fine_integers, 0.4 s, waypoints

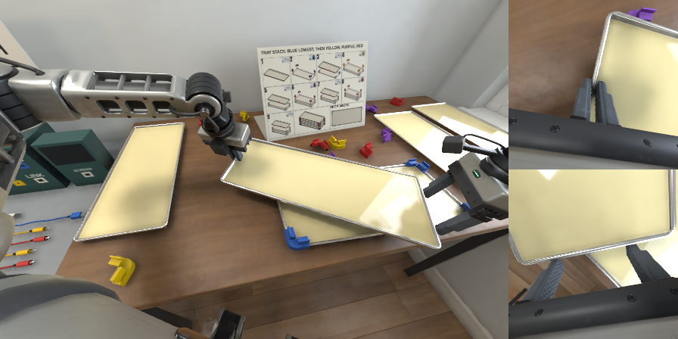R 431 -284 946, 0 19 -98, 100 -7 -2, 87. L 465 183 950, 35 -8 -93, -7 -100 6, 8. Base. Camera 118 24 1281, 67 21 -71, 29 -96 0
43067,-28448,94628,-21945,-20354,-1949,8708,46485,18253,95043,30155,-892,5481,788,0,0,0

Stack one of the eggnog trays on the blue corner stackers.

53021,-34626,94936,-17322,-23777,-2067,8633,39549,6498,95588,29806,4546,5748,0,-10,1,0
